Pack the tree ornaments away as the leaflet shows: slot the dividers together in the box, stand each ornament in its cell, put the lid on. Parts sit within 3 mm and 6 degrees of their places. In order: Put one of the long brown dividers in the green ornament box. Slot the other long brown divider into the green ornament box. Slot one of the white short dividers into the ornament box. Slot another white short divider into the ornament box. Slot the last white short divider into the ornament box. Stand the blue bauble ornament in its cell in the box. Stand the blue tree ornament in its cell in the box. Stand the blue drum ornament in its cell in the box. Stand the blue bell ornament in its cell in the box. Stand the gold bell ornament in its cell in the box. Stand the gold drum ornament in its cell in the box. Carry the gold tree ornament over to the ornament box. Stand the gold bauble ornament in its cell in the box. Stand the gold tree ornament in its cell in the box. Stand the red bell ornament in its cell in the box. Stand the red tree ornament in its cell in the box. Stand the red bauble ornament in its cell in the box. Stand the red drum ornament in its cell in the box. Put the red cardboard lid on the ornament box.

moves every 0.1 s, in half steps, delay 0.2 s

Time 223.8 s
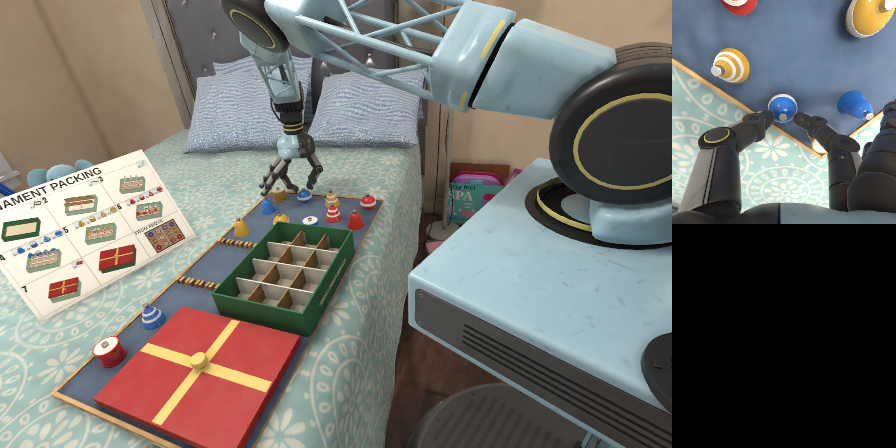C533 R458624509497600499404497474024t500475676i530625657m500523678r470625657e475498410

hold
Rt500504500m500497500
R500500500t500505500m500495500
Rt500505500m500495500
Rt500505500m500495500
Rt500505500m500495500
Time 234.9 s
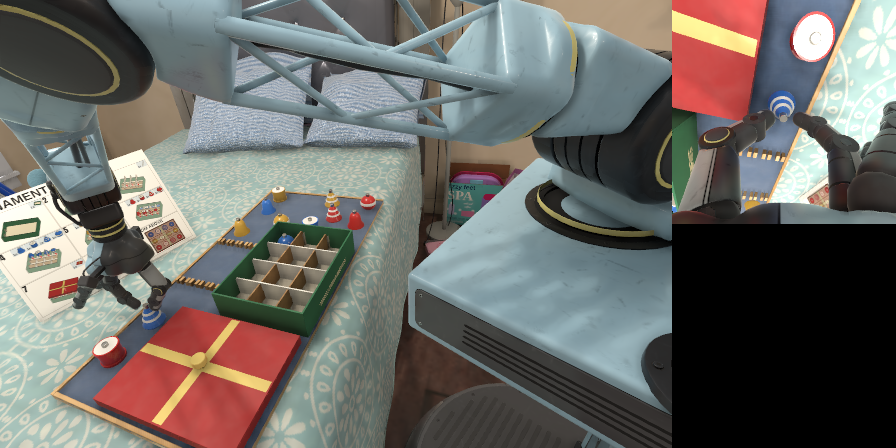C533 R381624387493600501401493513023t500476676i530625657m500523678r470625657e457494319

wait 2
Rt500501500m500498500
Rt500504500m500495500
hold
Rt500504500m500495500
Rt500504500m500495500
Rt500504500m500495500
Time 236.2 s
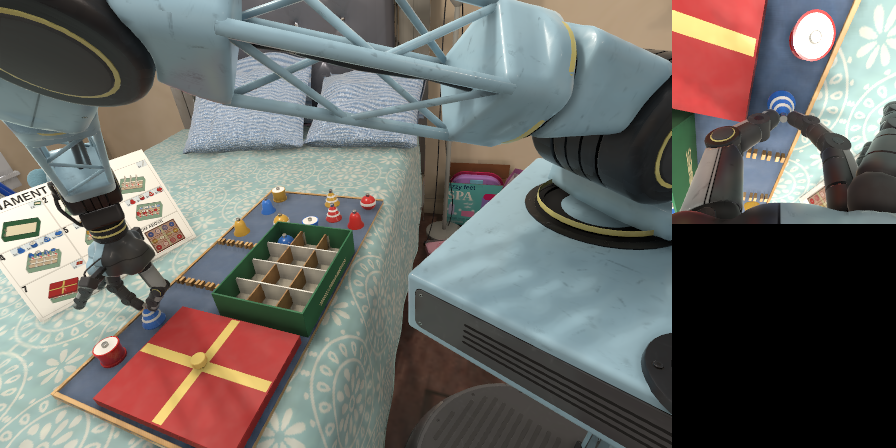C533 R381624387493600501401492513008t500482676i530625657m500514679r470625657e457494319

Ri500492506m500487494r500493506
Rt500509497i500492506r500492506
R500498500i500492506r500491506
Ri500492505r500492505
R500496500i500492505r500492505
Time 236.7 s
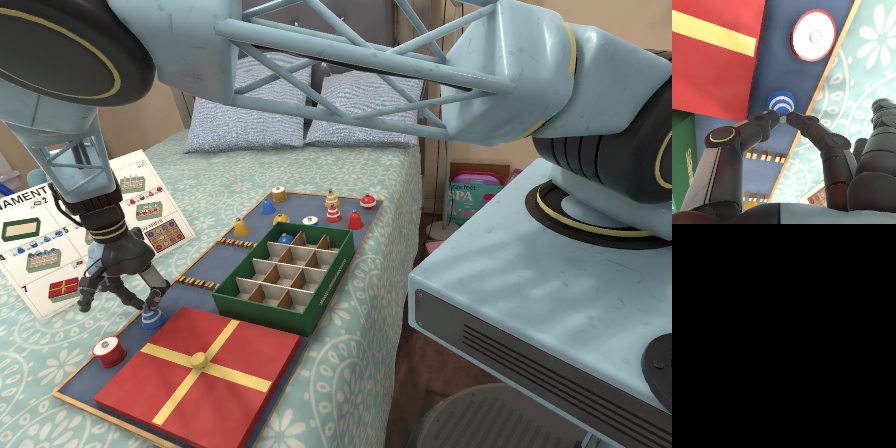C533 R381625387493600501401492513006t500483675i530614665m500512678r470614666e457494319

Ri500492505r500492505
R502494500i500492505r500492505
R502492500i500492504r500493504
Ri500493504
Ri500494503
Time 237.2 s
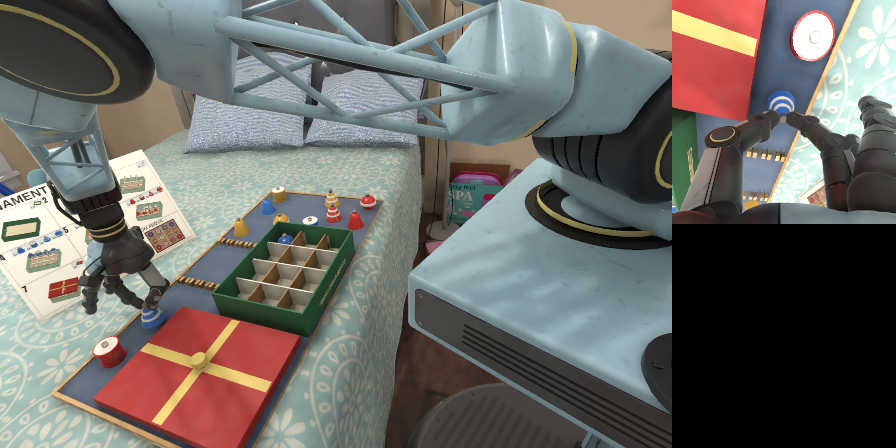C533 R381624387493600501401492513006t500483675i530602673m500512678r470602673e457494319

hold
R500498500
hold
hold
R500472500t500507498m500490496r500499500
R500442500500498500500t500506498m500491497
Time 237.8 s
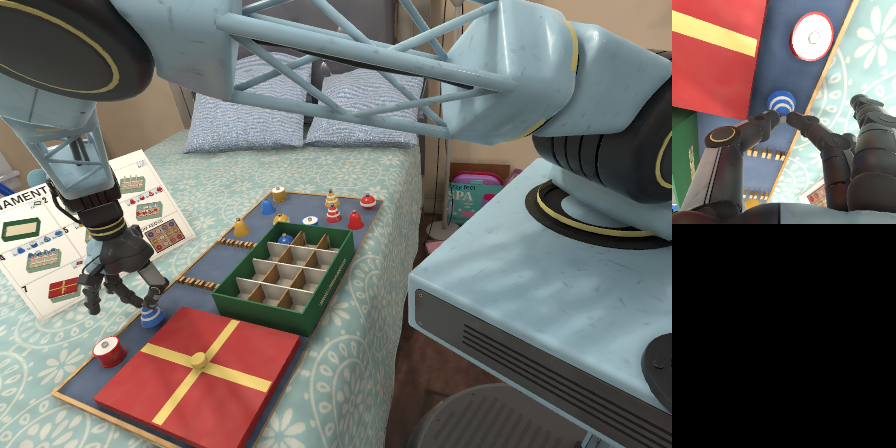C533 R381623387493600501401492513006t500483675i530595676m500512678r470599675e457493319

R502416500500488500500t500505498m500493497r500498500e522446503
R509414505500478498500m500493497r500498501
R535432525500472500500t500504499i500502499m500494498r500499500
R566462540500468500500i500504498r500502499
R584484553500466500500i500505497m500494498r500504498
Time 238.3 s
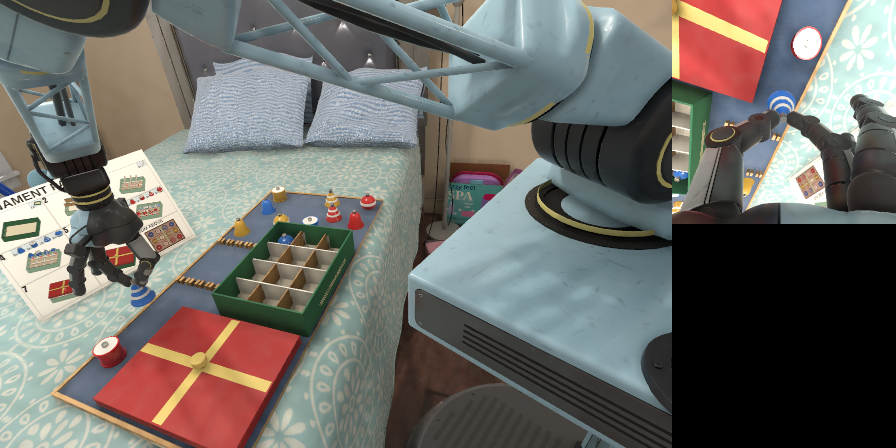C533 R383606388492600501400492502007t500483675i530595676m500513678r470596676e462483319

R590494556498466498500i500505497r500505497
R590498555498468498500t500503499i500505497r500505497e524450551
R592500558500468500500i500504498m500495498r500504498e525452556
R592498558500468500500i500504498r500504498e526456554
R592498556500468498500e526462554
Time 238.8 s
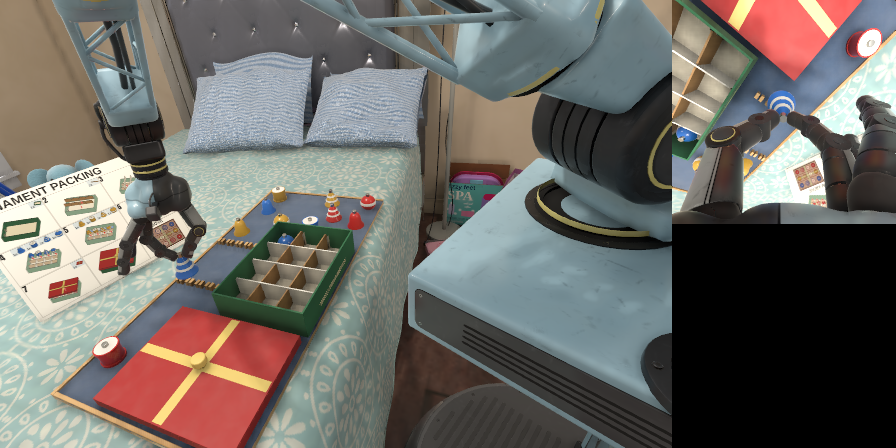C533 R406602402492600498405492471007t500482676i530602673m500513678r470602672e469468329

R590500556500466498500i500502499r500502499e525464556
R590500556500466498500e525468558
R592502556500468500500i500501499
R588506553500472500500i500501499r500501500
R571512543500476498500
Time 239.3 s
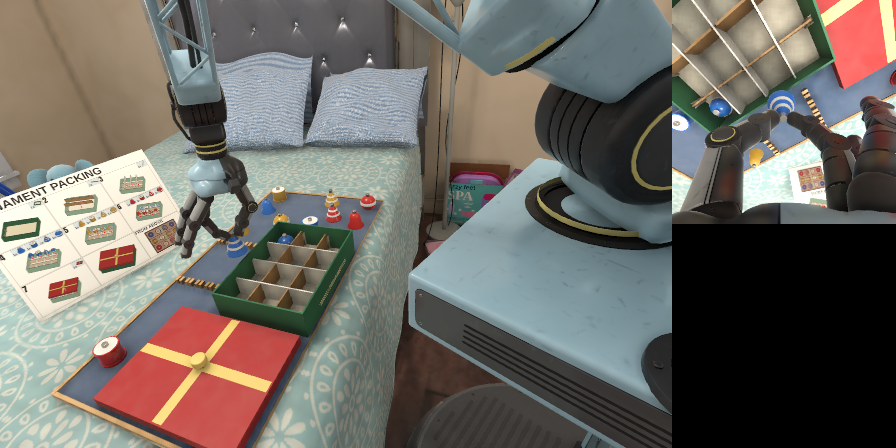C533 R431603417493600496419492442007t500482676i530605671m500513678r470605671e476456344

R547516530500478498500
R522512515
hold
hold
hold
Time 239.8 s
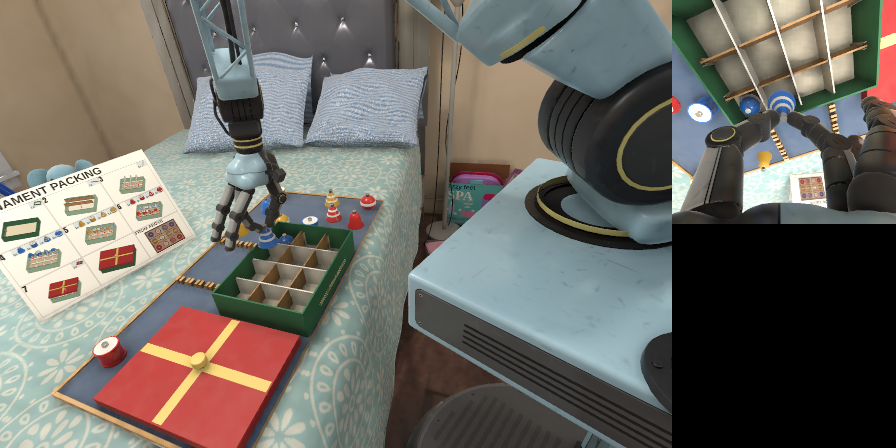C533 R445606425494600494430492429007t500482676i530606670m500513678r470606671e480453356

R502520500502500496500
R500542498505500495500
R498562498
R500568500
R502554502
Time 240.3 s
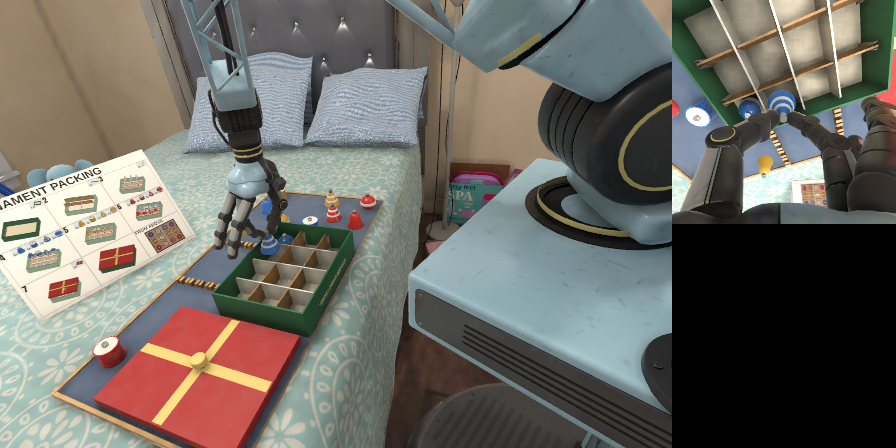C533 R444612425497600496430495429007t500482676i530606670m500513678r470606671e477457355

R500536500e491516521
R500522498
R500514500
R500508500
R500502500
